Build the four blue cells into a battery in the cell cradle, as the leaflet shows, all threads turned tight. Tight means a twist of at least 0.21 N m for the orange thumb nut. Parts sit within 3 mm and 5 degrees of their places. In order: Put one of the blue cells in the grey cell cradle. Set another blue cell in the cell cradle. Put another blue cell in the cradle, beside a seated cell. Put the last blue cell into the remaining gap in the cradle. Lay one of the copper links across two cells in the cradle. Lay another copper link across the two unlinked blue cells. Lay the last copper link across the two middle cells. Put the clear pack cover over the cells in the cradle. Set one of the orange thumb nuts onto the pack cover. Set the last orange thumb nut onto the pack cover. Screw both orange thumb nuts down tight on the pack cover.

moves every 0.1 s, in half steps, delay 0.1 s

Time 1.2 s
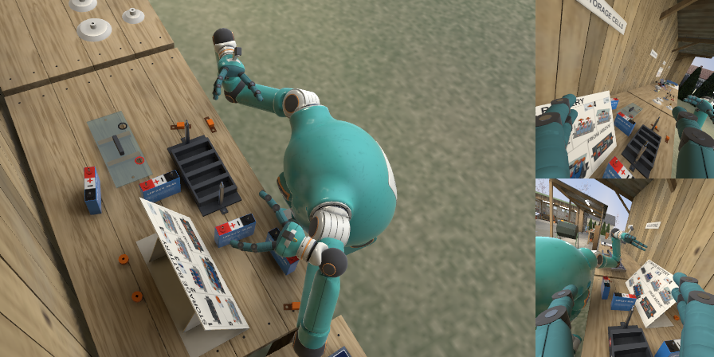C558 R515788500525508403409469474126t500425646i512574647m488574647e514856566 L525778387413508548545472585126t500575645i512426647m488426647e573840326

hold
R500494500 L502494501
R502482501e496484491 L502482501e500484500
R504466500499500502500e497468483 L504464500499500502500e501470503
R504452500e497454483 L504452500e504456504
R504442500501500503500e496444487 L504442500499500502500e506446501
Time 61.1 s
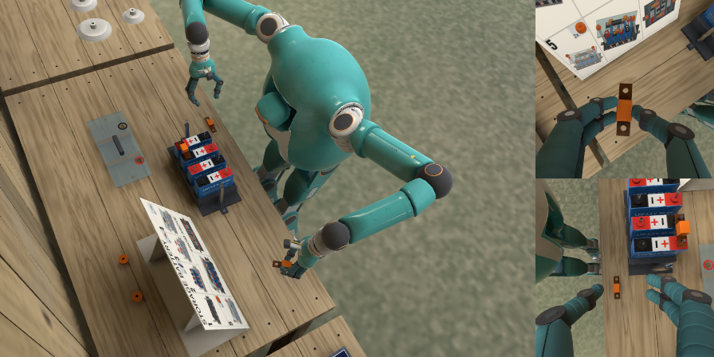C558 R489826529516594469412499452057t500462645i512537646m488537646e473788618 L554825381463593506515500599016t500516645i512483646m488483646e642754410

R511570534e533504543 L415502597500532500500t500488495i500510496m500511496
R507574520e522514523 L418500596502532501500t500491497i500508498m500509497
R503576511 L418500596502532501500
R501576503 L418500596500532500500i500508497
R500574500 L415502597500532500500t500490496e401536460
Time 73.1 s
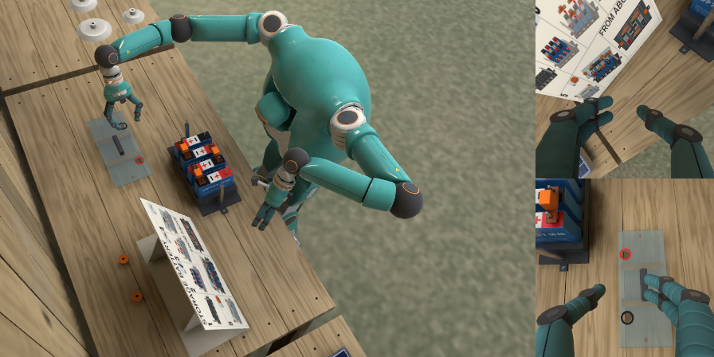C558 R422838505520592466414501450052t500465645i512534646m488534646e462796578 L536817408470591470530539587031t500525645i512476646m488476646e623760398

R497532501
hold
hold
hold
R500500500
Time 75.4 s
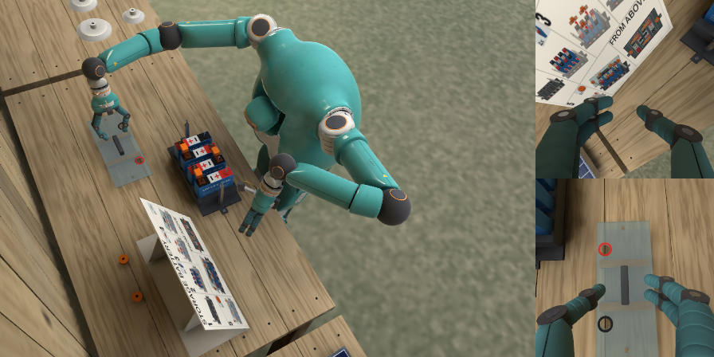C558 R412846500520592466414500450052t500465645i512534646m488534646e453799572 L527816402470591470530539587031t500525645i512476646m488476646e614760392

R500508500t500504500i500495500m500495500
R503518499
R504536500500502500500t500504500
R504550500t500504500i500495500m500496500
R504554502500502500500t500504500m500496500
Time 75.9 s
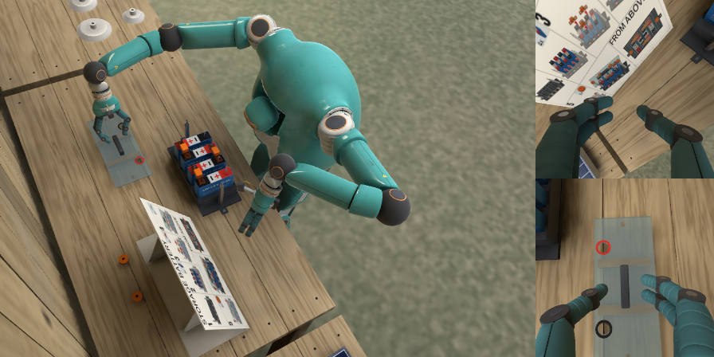C558 R412851500520592466413500450044t500469645i512530646m488530646e453801572 L527817402470591470530539587031t500525645i512476646m488476646e613760392

R502548501t500502500i500499500m500499500
R500536500t500510498i500492499m500492499
R500526500t500502500i500498500m500498500
Rt500510497i500492498m500492498
R500504500t500497502i500502501m500502501
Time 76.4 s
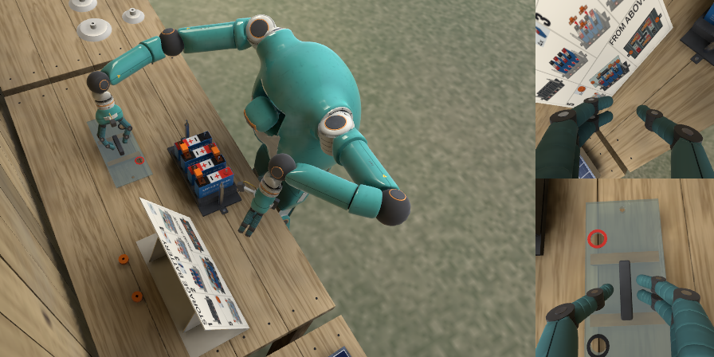C558 R413861500519592466413500451031t500476644i512524646m488524646e454806572 L527817402470591470530539587031t500525645i512476646m488476646e613760392

hold
Rt500494502i500504501
Rt500503500i500496500m500497500
Rt500513500i500488500m500488500
Rt500512500m500488500
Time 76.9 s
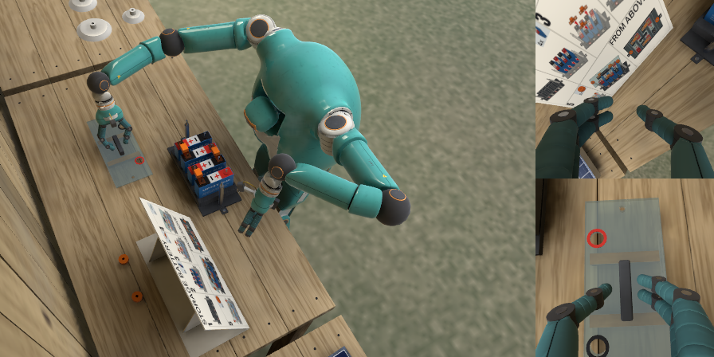C558 R413862500519592466413500451031t500475646i512523647m488524647e454807572 L527817402470591470530539587031t500525645i512476646m488476646e613760392

Rt500510500i500490500m500489500
Rt500507497i500494498m500495498
Rt500514493i500489495m500490495
Rt500522488i500483492m500484492
Ri500483492
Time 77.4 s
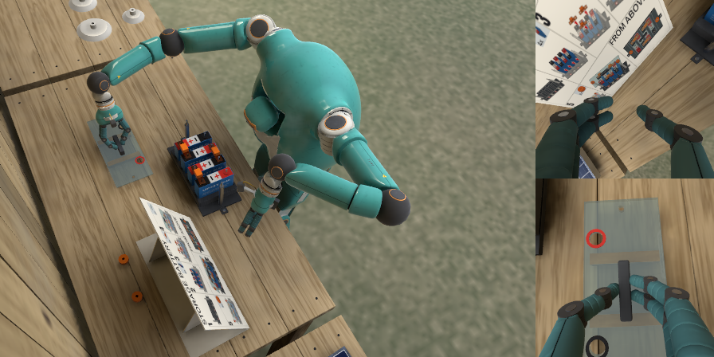C558 R413862500519592466413500451011t500486645i512514646m488514646e454807572 L527817402470591470530539587031t500525645i512476646m488476646e613760392

Rt500523487i500482491m500483492
Rt500524487i500480491m500481492
hold
hold
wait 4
R500486500
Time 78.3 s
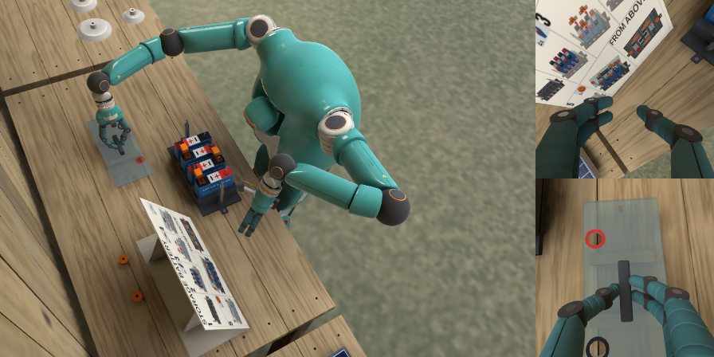C558 R413862500519592466413500451010t500487644i512514646m488514646e455807572 L526817402470591470530539587031t500525645i512476646m488476646e613760392

R502470501
R500442500
R502418501
R508392498
R521382495
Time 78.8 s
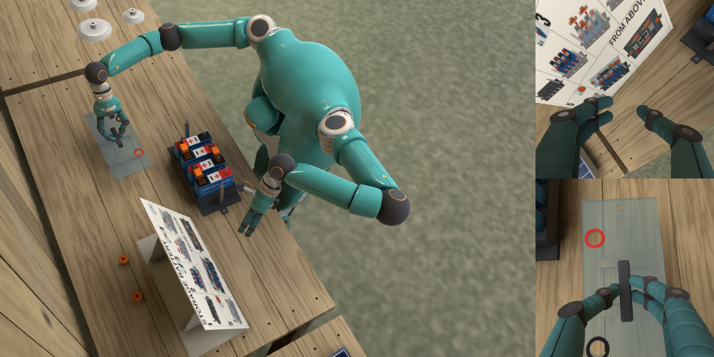C558 R413848500519592466413500451010t500487644i512514646m488514646e453802573 L526817402470591470530539587031t500525645i512476646m488476646e613760392

R548390487
R579410480
R604442472
R617466468
R626486466
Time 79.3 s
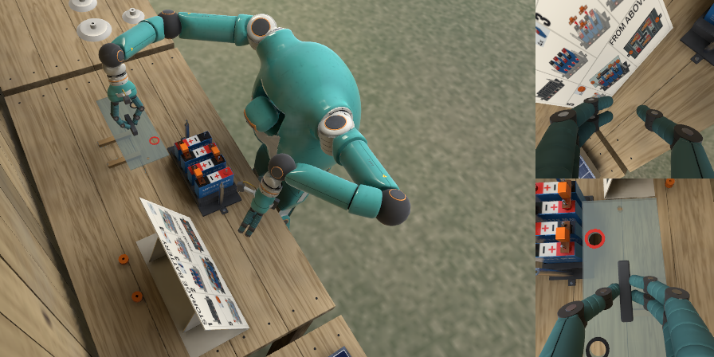C558 R432825495519592466413500451010t500487644i512514646m488514646e452792578 L527817402470591470530539587031t500525645i512476646m488476646e613760392

R627494467
R627498467
R628496465
R624496465
R618496467
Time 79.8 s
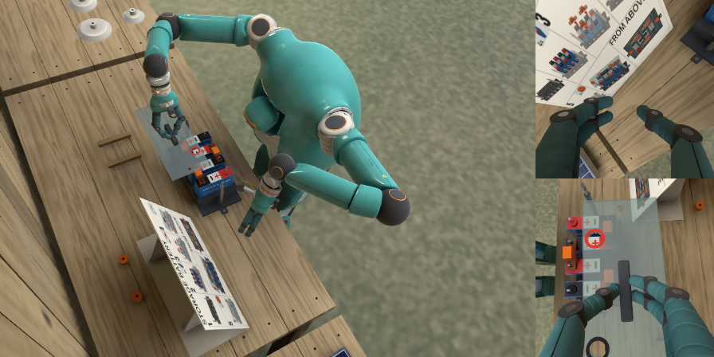C558 R466823486518592466413499451010t500487644i512514646m488514646e452794577 L527817402470591470530539587031t500525645i512476646m488476646e613760392

R604500472
R585502478
R555506487
R530506491
R514504496
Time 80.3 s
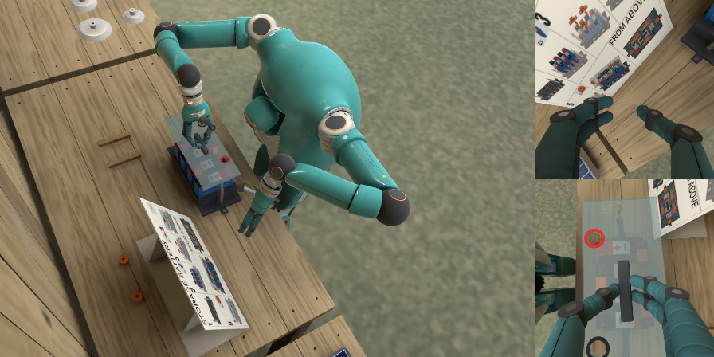C558 R488824480519592466413500451010t500487644i512514646m488514646e452794567 L527817402470591470530539587031t500525645i512476646m488476646e613760392

hold
hold
hold
hold
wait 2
R500502500500502500500
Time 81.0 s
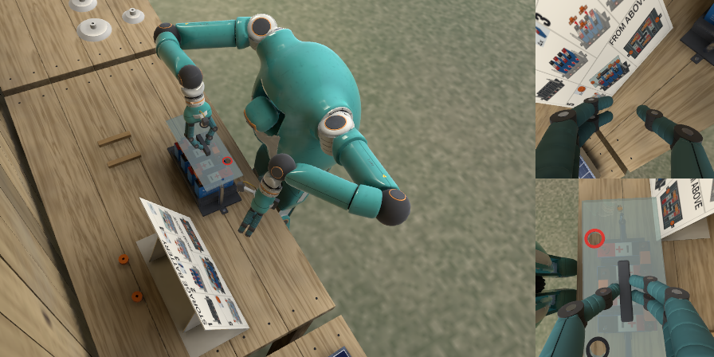C558 R489825480519592466413500451010t500487644i512514646m488514646e452795566 L527817402470591470530539587031t500525645i512476646m488476646e613760392

R502506501499504502500
R503508499499504506500
R503508499
R503510499
R500512500
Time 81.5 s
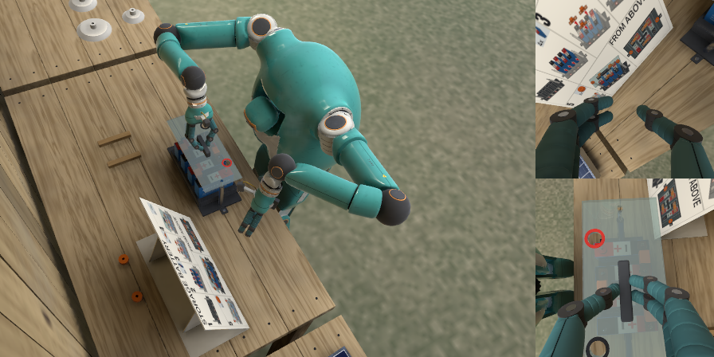C558 R489826480516592465412497453010t500487644i512514646m488514646e452795565 L527817402470591470530539587031t500525645i512476646m488476646e613760392

R500510500
R500510500
R500510500
R500510500
R500510500
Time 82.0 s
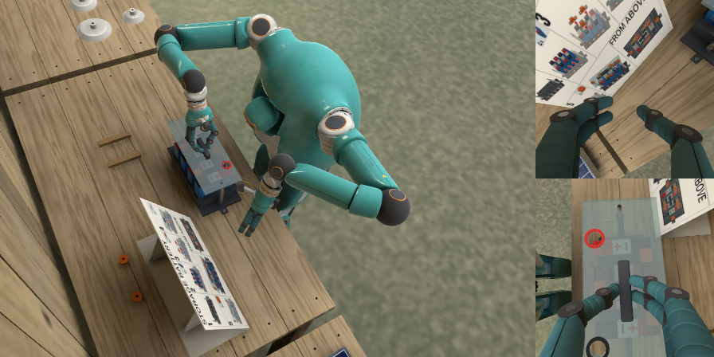C558 R489830480516592465412497453010t500487644i512514646m488514646e453797566 L527817402470591470530539587031t500525645i512476646m488476646e613760392

R501510503
R501510503
R500510500
R500510500
R500508500
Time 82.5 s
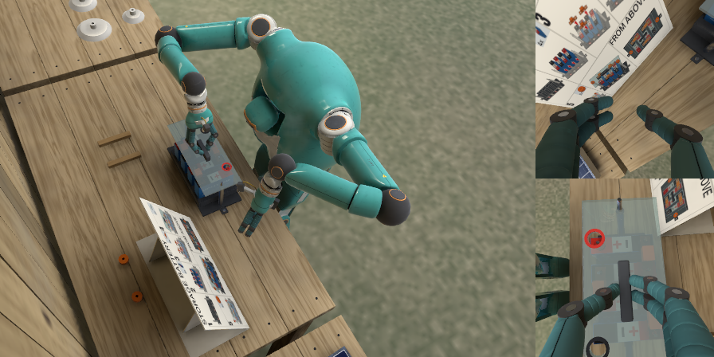C558 R489833480516592465412497453010t500487644i512514646m488514646e453799567 L527817402470591470530539587031t500525645i512476646m488476646e613760392

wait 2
Rt500517492i500485494m500486494
Rt500505498i500496498m500496498
R500500500t500499500i500501500m500501500
R500496500t500498500i500502500m500502500
R498486499t500497500i500503500m500503500 L500498500
R493474501t500496500i500504500m500504500
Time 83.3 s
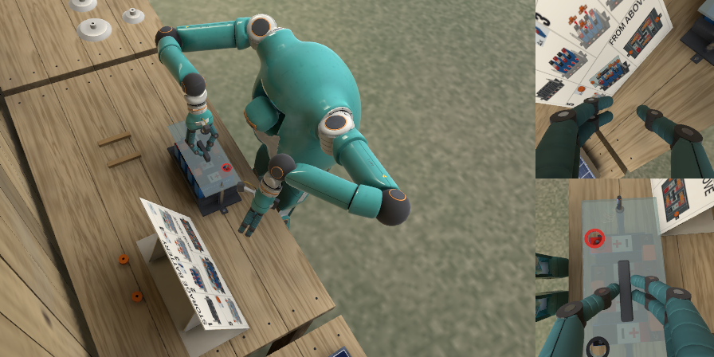C558 R489833480516592465412497453014t500485645i512516646m488516646e453800567 L527817402470591470530539587031t500525645i512476646m488476646e613760392

R471462507500506500500t500485500i500513500m500513500
R443460512503512499500t500483500i500515500m500515500
R408470518503516499500i500513500
R385484524503520499500t500493500m500507500
R374494527503522499500
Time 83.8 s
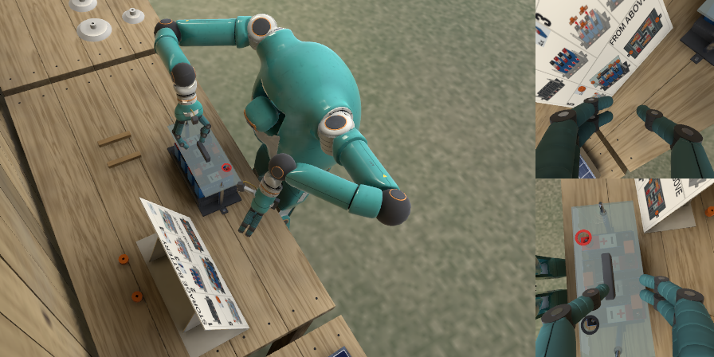C558 R478825482513593465408498460044t500468645i512530646m488530646e452794571 L527816402470591470530539587031t500525645i512476646m488476646e613760392

R371498528503522499500
R372500526502524501500
R370500525502524501500
R369500527502524501500
R371498528502524501500
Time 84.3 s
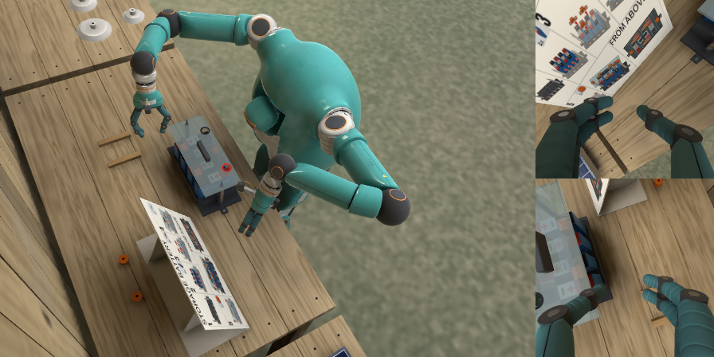C558 R443824489507593465402500480049t500466645i512533646m488532646e452792579 L527817402470591470530539587031t500525645i512476646m488476646e613760392

R374500527502524501500
R375504525502522501500
R385518524502520501500
R401534519501518503500
R426552514501514503500
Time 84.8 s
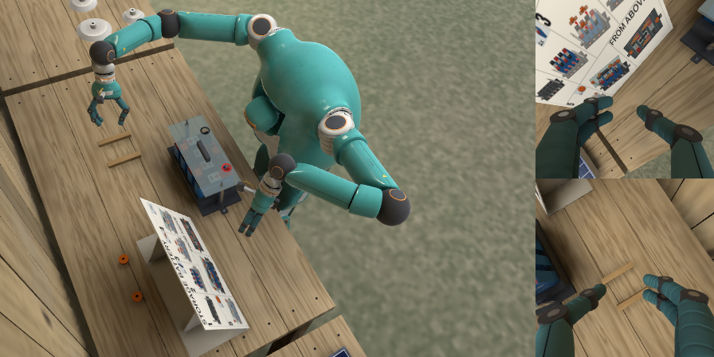C558 R409826496501594466400501500049t500466645i512533646m488532646e452789574 L527816402470591470530539587031t500525645i512476646m488476646e613760392

R450560509501510503500
R469570506
R483576502499504502500
R492578502
R497574501
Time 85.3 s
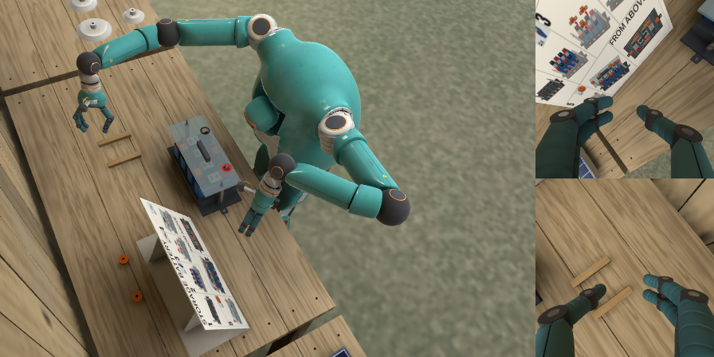C558 R396842499497594466400500508049t500466645i512533646m488532646e452795569 L527817402470591470530539587031t500525645i512476646m488476646e613760392

R498556499
R501538498
R501518498
hold
hold
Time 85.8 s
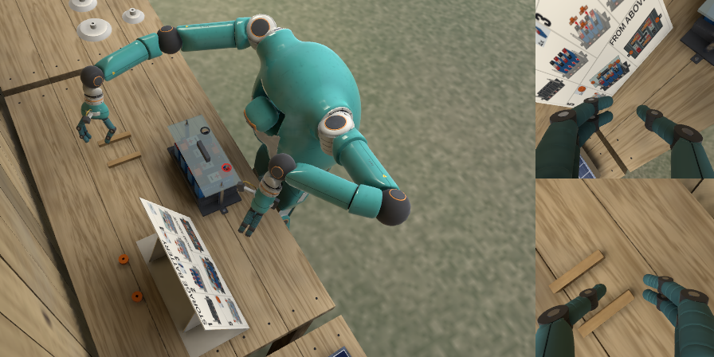C558 R396856498497594465400500509049t500466645i512533646m488532646e453801569 L527816402470591470530539587031t500525645i512476646m488476646e613760392

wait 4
B500500503
B502501513
B504503527
B506505541
B507506552
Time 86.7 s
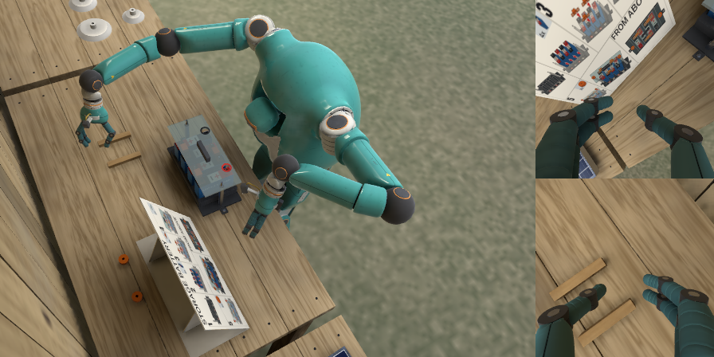C558 R397856491498594465400500505049t500466645i512533646m488532646e451801564 L531816400471591469527539588031t500525645i512476646m488476646e618760393

B509507562
B510508569
B510509574
B510509576
B510508574
